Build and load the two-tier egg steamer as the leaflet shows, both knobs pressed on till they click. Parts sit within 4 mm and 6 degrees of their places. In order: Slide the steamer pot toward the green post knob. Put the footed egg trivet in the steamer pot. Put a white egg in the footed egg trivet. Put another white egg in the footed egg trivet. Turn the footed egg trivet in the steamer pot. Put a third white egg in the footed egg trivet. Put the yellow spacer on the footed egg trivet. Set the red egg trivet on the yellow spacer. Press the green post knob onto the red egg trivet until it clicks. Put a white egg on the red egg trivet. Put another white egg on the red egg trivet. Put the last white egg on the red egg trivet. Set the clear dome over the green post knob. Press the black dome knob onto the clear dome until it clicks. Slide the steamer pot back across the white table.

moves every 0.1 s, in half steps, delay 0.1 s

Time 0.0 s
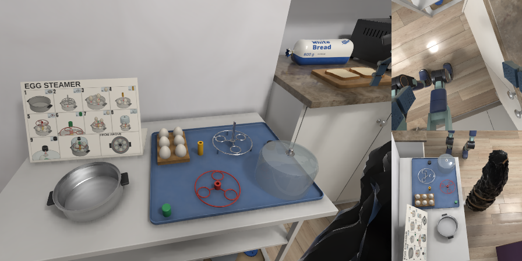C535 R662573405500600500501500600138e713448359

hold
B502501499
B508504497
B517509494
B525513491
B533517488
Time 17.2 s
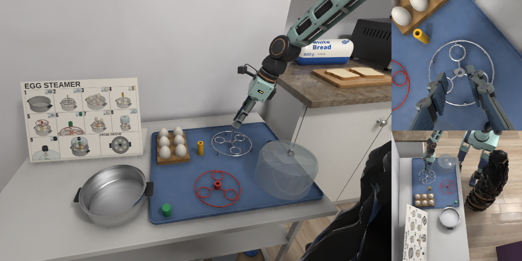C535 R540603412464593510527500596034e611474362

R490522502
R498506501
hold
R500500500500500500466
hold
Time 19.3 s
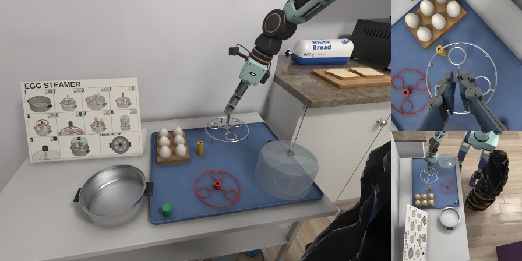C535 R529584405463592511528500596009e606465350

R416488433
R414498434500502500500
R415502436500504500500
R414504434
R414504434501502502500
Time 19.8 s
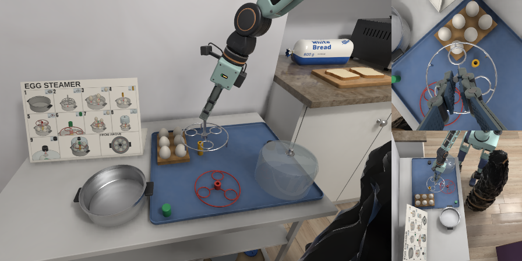C535 R507581387464593512531500595009e591464340

R416504437501504502500
R414504438
R414504438500504500500
R413506436
R411506435501502502500
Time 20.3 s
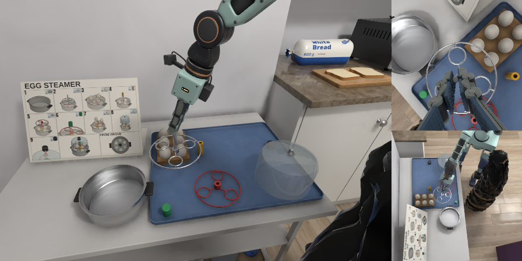C535 R483583370465593513534500594009e575469330

R413508441501504502500
R411508440
R411512440501504502500
R418514445
R431518455
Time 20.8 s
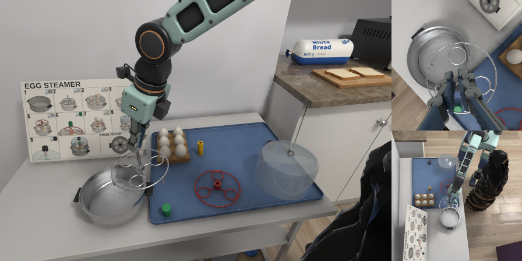C535 R459585353465593514537500593009e559481319

R454520471499502503500
R478512486
R494502496500500500500
hold
hold
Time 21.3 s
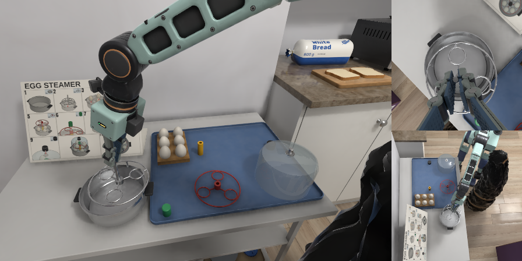C535 R448589346465592515539500592009e552491315

hold
hold
R479504507
R460514514498498501500
R462538513
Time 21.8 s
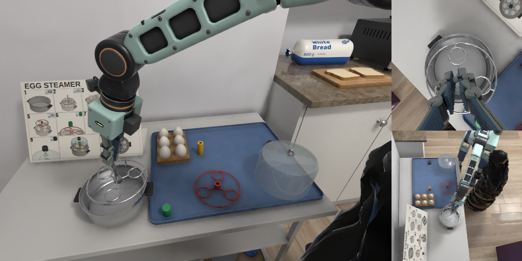C535 R445589347465593514538500592009e551493316

R477556508
R492564502
R497564499
R500552500
R500532500
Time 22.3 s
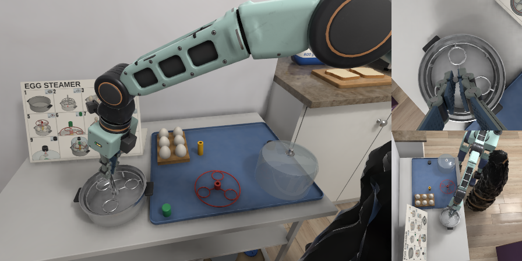C535 R441606349465593514538501593009e546510318

R500512500
hold
hold
R500500500500500500521
hold
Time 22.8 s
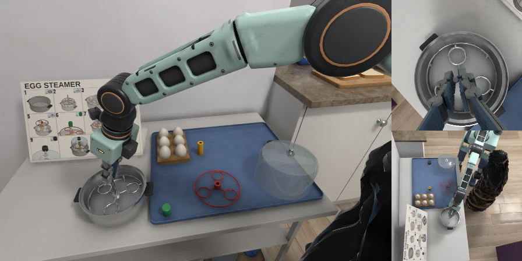C535 R441608349465593514538501593009e545511318

hold
hold
R500496500
R500472500
R503446501500500500517
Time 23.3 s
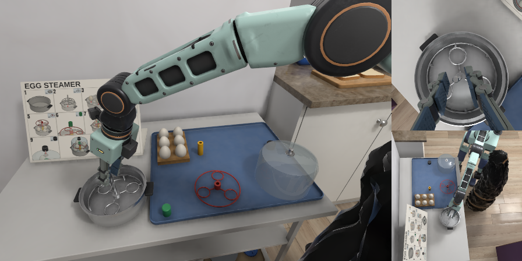C535 R441607349465593514538500593030e545511318

R517438514501502502500
R536450530502504504500
R558472550504508505500
R576492564505510506500
R585508569506510508500
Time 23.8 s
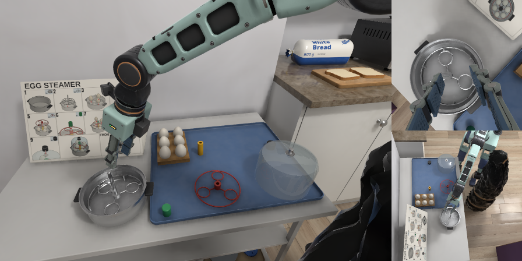C535 R451595357462591518541500591047e551495319

R590516571506510508500
R590520566506510508500
R589522565504512509500
R588522563504512509500
R590524562504510509500
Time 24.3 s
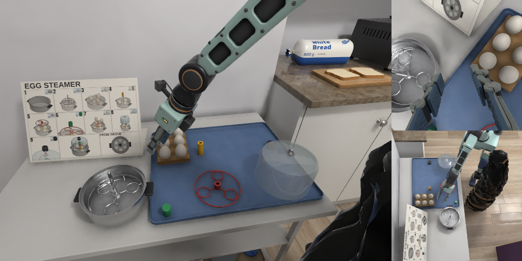C535 R475599375456586526550499586047e562480325

R590526558506510508500
R589530554505510506500
R570532543503508505500
R546530529502506504500
R524520513501504502500
